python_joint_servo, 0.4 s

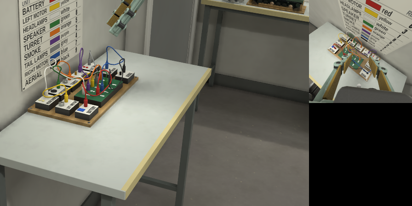R joints 32 43 76 40 50 -85, 968 -392 1025, 49 27 -83, 50 -87 1, 75. Torso joints 25. Camera 310 1178 1577, 27 -86 -44, -94 -34 8
arm.servo_j([0.559, 0.757, 1.323, 0.694, 0.874, -1.487])
arm.gripper.move(0.075)
torso.move(0.025)

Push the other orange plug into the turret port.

arm.servo_j([0.548, 0.733, 1.299, 0.487, 0.943, -1.326])
arm.gripper.move(0.107)
